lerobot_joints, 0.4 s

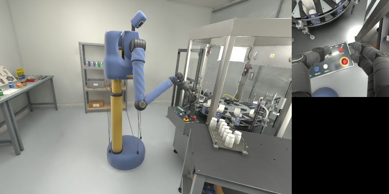R joints -4 23 -6 133 51 -95 73, 628 -412 188, 56 -17 -81, -31 -95 -1, 50, tips 0 -37 177, 15 35 178, -15 36 178. Torso joints 927. Base. Camera -188 -1588 614, 25 91 -32, 97 -24 6
{"j1.pos": -3.9, "j2.pos": 22.9, "j3.pos": -6.0, "j4.pos": 132.6, "j5.pos": 51.1, "j6.pos": -95.4, "j7.pos": 72.8, "grip.pos": 33, "thumb_x.pos": 0.0, "thumb_y.pos": -36.8, "thumb_z.pos": 176.7, "index_x.pos": 15.2, "index_y.pos": 35.0, "index_z.pos": 178.0, "middle_x.pos": -15.2, "middle_y.pos": 35.7, "middle_z.pos": 178.3, "t1.pos": 926.8, "forward.pos": 0.0, "left.pos": 0.0, "turn_left.pos": 0.0}

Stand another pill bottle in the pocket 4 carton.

{"done": true}
